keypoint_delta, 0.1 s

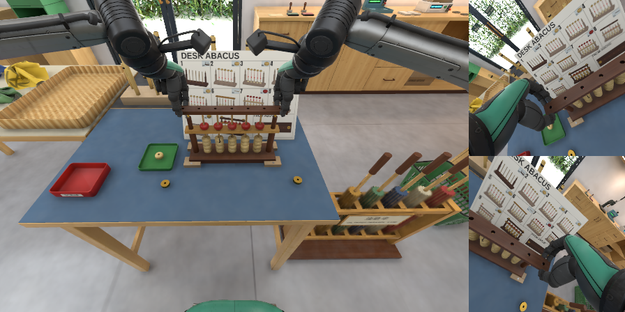R 121 259 408, 0 100 -1, 0 1 100, 23, tips 15 27 124, 23 65 125, 6 65 125, -11 43 56, -22 42 51. L -137 258 406, 0 100 0, 1 0 -100, 23, tips 15 -27 124, 23 -66 125, 6 -65 125, -10 -43 56, -22 -41 51. Base. Camera 475, 0 74 68, 100 0 0

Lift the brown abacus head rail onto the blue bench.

R500500449500500513500500484t501513497i500495498m499493497r500500500l501499501 L501500448500499514500499486t501485496i499505499m500509497r500500500l500500500 B500500500
